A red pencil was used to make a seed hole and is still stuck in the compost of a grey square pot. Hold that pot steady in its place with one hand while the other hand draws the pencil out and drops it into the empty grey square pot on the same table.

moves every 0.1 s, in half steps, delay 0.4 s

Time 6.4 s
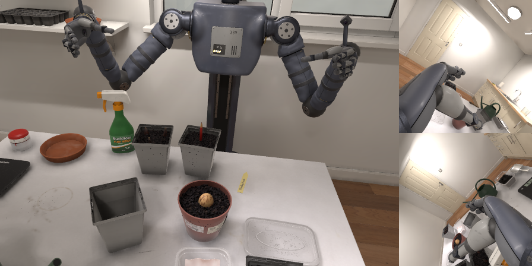C532 R426548453579509439438512422096t515488623i521606624m504606625r487607622l472604602e418614534 L581554431406509466470527591096t515512623i521394624m504394625r487393622l472396602e624626510

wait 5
Ri499500500m500491500r500498500
Ri497500500m500470494r500475500l501490505
Ri495500500m501447474r501445484l504460505
Ri495500500m502448453r502440459l507438484
Rm502469456r503460446l506447457
R500500500m501490474r502485464l503474455
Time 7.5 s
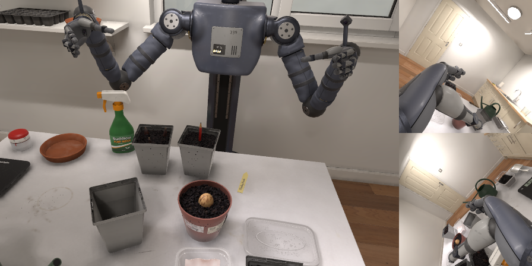C532 R426548453579509439438512422096t515488623i521606624m504605625r487606622l472604602e418614534 L581554431406509466470527591096t515512623i521394624m504394625r487393622l472396602e624626510

Rr501498486l500497472
Rm500499498r500500498l500500493
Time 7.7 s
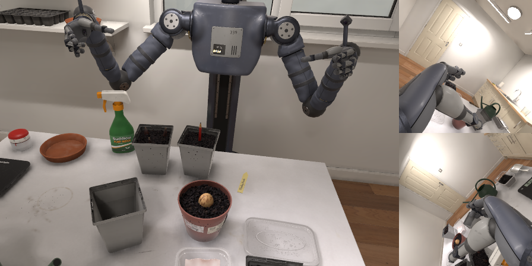C532 R426548453579509439438512422087t515488623i518605624m504575618r488580621l473591608e418614534 L581554431406509466470527591096t515512623i521394624m504394625r487393622l472396602e624626510

Rr500501496l500500496
hold
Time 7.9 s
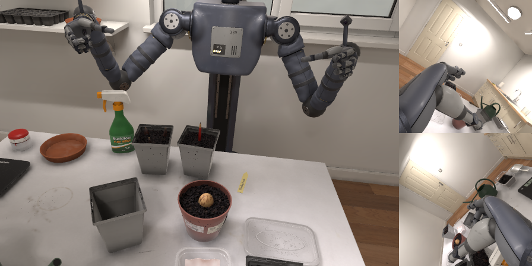C532 R426548453579509439438512422072t515488623i516605624m506545583r489542585l478543589e418614534 L581554431406509466470527591096t515512623i521394624m504394625r487393622l472396602e624626510

Rr500500498l501500498 Lt500504499i500495498m500498499
Rr500500499l501500499 Lt498512494i500491495m500491495r500495497l500498498
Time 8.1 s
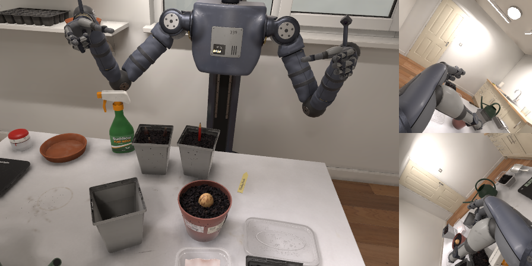C532 R426548453579509439438512422072t515488623i515605624m506544575r490539570l478539564e418614534 L581554431406509466470527591096t515512623i521394624m504394625r487393622l472396602e624626510

Lt501519489i500480487m500483489r500487492l499491494
Lt502519487i500480485m500481487r500483489l499487490
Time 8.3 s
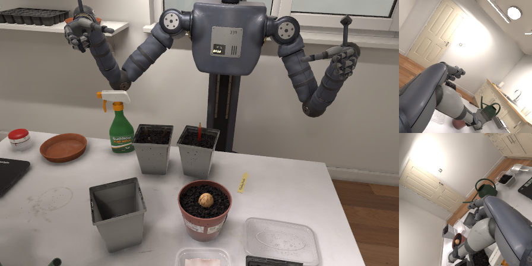C532 R426548453579509439438512422072t515488623i515605624m506543575r490540569l478538562e418614534 L581554431406509466470527591096t515512623i521394624m504394625r487393622l472396602e624626510

Lt500513488m500488490r500483487l497481483
Lt502507493i500493492m500491492r500489491l498486486
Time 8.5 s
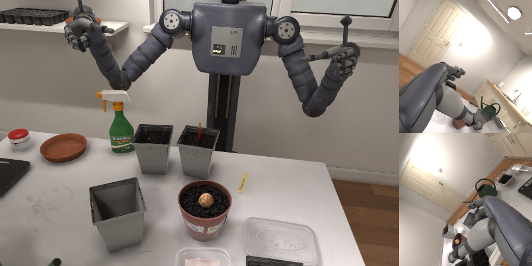C532 R426548453579509439438512422072t515488623i515605624m506543575r490540567l478539560e418614534 L581554431406509466470527591096t515513623i521394624m504393625r487393622l472396602e624626510

Lt499503497i500497497r500493494
Lt500501499r500496497l500497496
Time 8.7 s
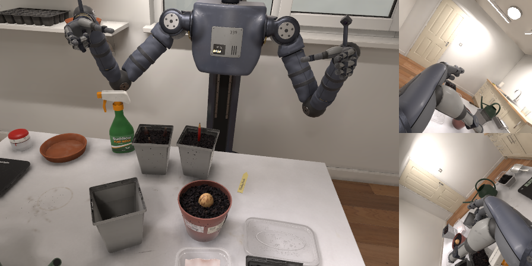C532 R426548453579509439438512422072t515488623i515605624m506543575r490540567l479539560e418614534 L581554431406509466470527591096t514523618i521386621m504386621r487388619l472395602e624626510

hold
R504502499501500502500t500505502i500490502 L496502500
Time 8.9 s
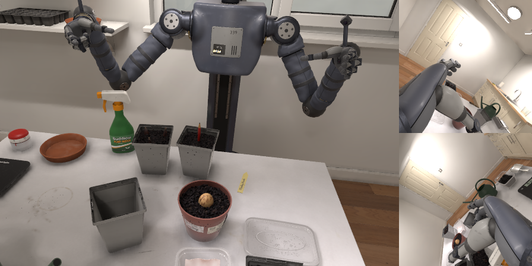C532 R426548453579509439438512422072t515488623i515605624m506543575r490540567l479539559e418614534 L581554431406509466470527591096t516534610i521373610m504375612r487377611l471383593e624626510

R519508495502496506500t500512502i500483502 L485510499502502495500t500500499
R536518488504494511500t500511501i500484501 L471522496505506490500
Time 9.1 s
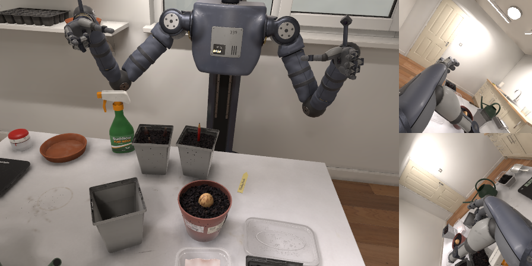C532 R426548453579509439438512422072t515488623i515605624m506543575r490540567l479539559e418614534 L581554431406509466470527591096t516536607i521371607m504371609r487371606l469376585e624626510

R557526481505490519500t500512500i500489500 L459532492505510485500
R572532475507488525500t500509500i500489500 L446540488508512482500
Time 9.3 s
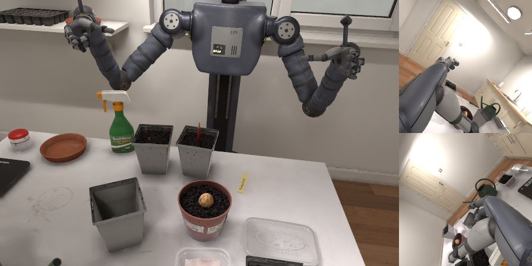C532 R426548453579509439438512422072t515488623i515605624m506543575r490540567l479539559e418614534 L581554431406509466470527591096t515536607i521370607m504370608r487369605l470376585e624626510

R583534471508486527500t500511500i500489500 L436546488509512479500
R589536469511484528500t500512500i500496500 L431550487509512478500
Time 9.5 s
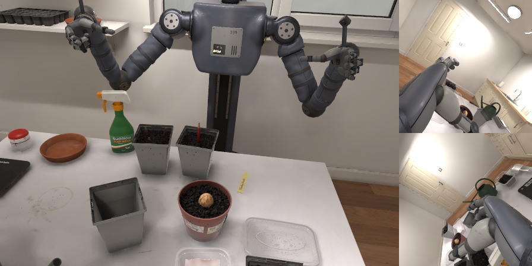C532 R428549452579511440439511422062t515493624i515596626m506543575r490540566l479539559e418614534 L580555431406511467471527592096t515536607i521370607m504370608r487369605l470376585e624626510

R592534467511484530500t500510500i500496500 L430550486508512476500
R594534467509484531500t500502500i500494500r500500499e502478454 L430548486510514475500
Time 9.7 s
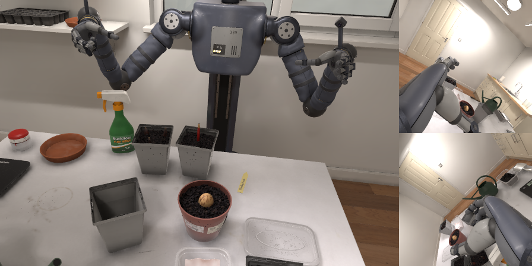C532 R431552451580515442440510420052t515499625i515589626m506543575r490540566l479539559e418614534 L577557430406515469474526593096t516536606i521370607m504370608r487369605l470376585e625626510

R595532469509484529500t501514498i502479496m500500497r500500497l500501498 L429550486511514477500
R595534469509486529500t500503500i500499500m500501500r500500499l500501500 L428550484509514478500
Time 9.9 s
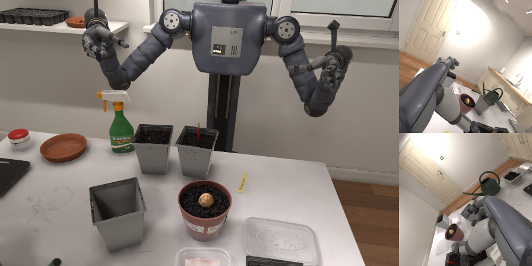C532 R443557447581527448445506417041t515506625i515581626m506543575r490540566l479539559e418613533 L568564429406525476482525595096t516536606i521370607m504370608r487369605l470376585e625625508

R593536469509486529500t500512498i500493498m500500499l500501500 L429550486509512478500
R593538469509484531500t499496501i498510502m500500502r500500501l500500501 L429550488511512477500
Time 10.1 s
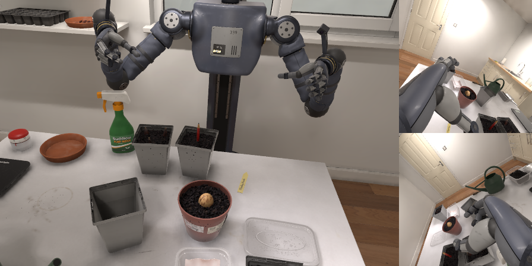C532 R453561444580539454449504414033t515513625i515579626m506543575r490540566l479539559e417611529 L561570428408534481488523597096t516536606i521370607m504370608r487369605l470376585e625624505

R593540469509484531500m500500501r500500501 L429552488511514477500e462492461
R591544468511484528500t500494501 L430552490508514476500
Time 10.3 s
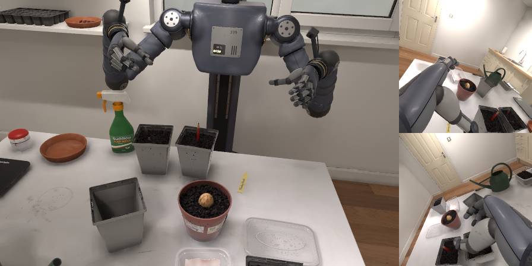C532 R463565440578549461455501411027t515516625i516572625m506543574r490540566l479539559e418608523 L553576426410543488496520598096t516536606i521370607m504370608r487369605l470376585e623622501

R585552470511484528500i500503500 L431554492508514476500
R578556475509486529500 L434554495509512478500
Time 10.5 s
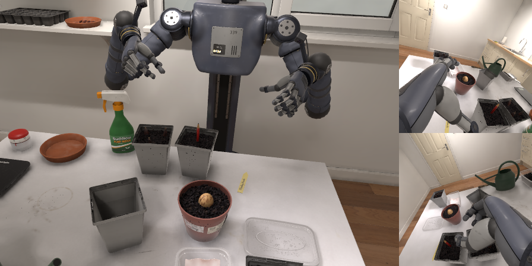C532 R473570437574559467459499409021t516521624i516570625m506544574r490540565l479540559e420606517 L545582425414551493502517599096t516536606i521370607m504370608r487369605l470376585e621621497

R561556481507488525500 L442548500508510482500
R540552487505490519500 L456538502505508485500
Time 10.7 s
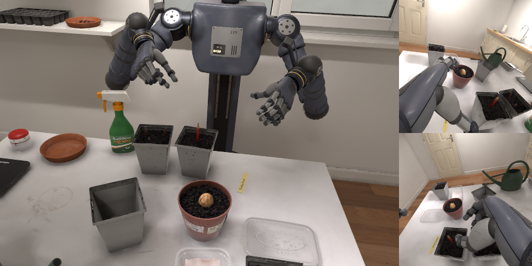C532 R483574434568568474465498406024t515520624i515573626m506543574r490540566l479539559e423604509 L537588424419558500509512599096t516536606i521370607m504370608r487369605l470376585e617620492

R521544494503492514500 L469528503504506488500
R510532498504494509500 L480518503503504490500
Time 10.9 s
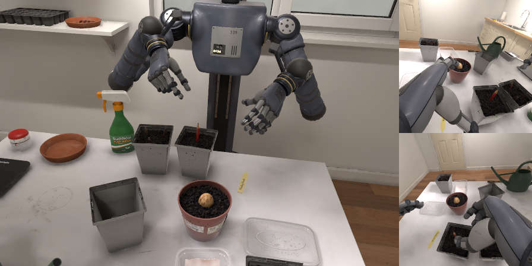C532 R492580431562576481471499404027t515518625i515575626m506544574r490540566l479539559e428602503 L530594423425565506515508598096t516536606i521370607m504370608r487369605l470376585e612618488

R504516499 L490508502
hold
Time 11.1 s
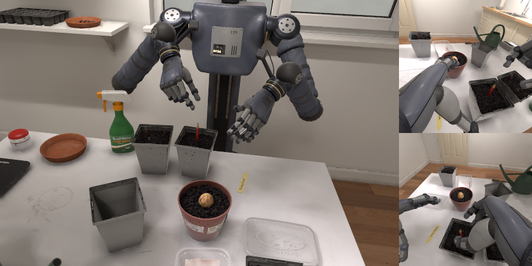C532 R499587429555583486476499403028t515517625i515576626m506544575r490540566l479539559e433601499 L523600423430570512520503598096t516536606i521370607m504370608r487369605l470376585e608618485

L500500500
hold
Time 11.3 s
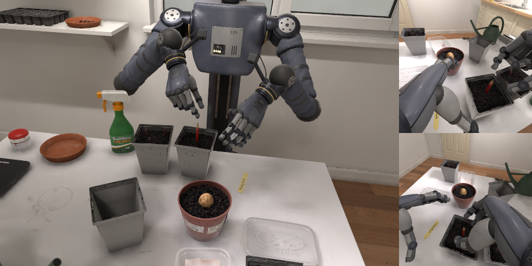C532 R502591428551585488479499402028t515517625i515576626m506544575r490540566l479539559e434602498 L521603423433573514522502598096t516536606i521370607m504370608r487369605l470376585e606617484

hold
hold
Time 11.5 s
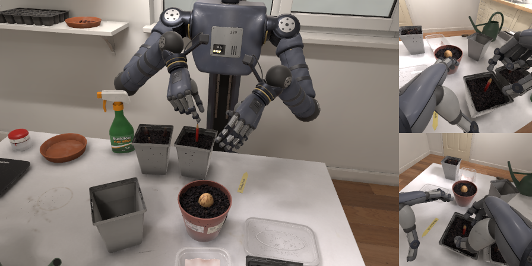C532 R502594428549587490480500402028t515517625i515576626m506544575r490540566l479539559e434602498 L519605424435575516523500597096t516536606i521370607m504370608r487369605l470376584e605617483

hold
hold
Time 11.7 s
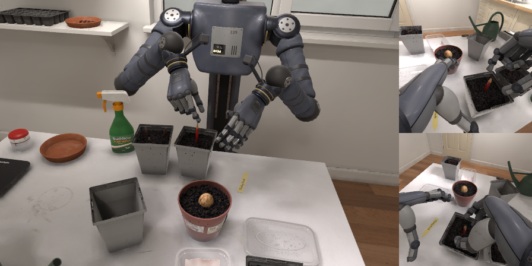C532 R502594428549587490480500402028t515517625i515576626m506544575r490540566l479539559e434602498 L519605424435575516523500597096t516536606i521370607m504370608r487369605l470376584e605617483

R491500493t500506500i500494500 L488500496t500496505i500506505m500505505r500505505l502505506
R485504484 L476502492
